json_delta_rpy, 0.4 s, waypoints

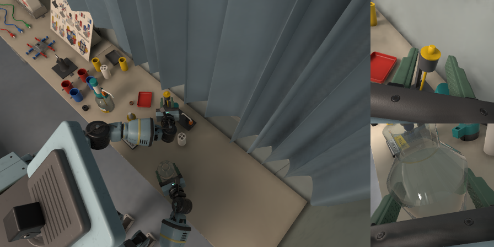R 417 -52 64, 44 83 -33, 88 -47 -1, 82. L 684 149 176, 72 65 -22, 67 -74 -1, 40. Base. Camera 219 -314 1282, 34 25 -91, 61 -79 1

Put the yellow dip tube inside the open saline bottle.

{"right": {"position": {"x": 0.0, "y": 0.0, "z": -2.9}, "rotation": {"roll": -0.5, "pitch": 0.2, "yaw": 0.0}, "grip": 0.66}, "left": {"position": {"x": 39.6, "y": 34.0, "z": -11.7}, "rotation": {"roll": 0.0, "pitch": 0.0, "yaw": -0.1}}}
